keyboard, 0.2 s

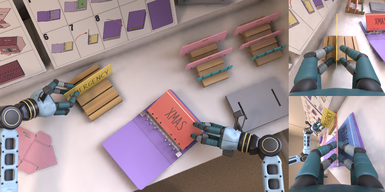R 169 1259 234, -92 26 29, 35 88 31, 0, tips 19 -4 130, 19 7 130, -19 7 130, -19 -5 130. L -221 1226 342, 67 58 47, 58 -1 -81, 13, tips 19 14 131, 19 -15 131, -19 -15 131, -19 15 131. Base. Camera 1310, 1 96 26, 100 -1 0

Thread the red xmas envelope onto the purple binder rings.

R> l1 thumb 0 2 -2 index 0 0 -1 ring 0 0 1 L> x1
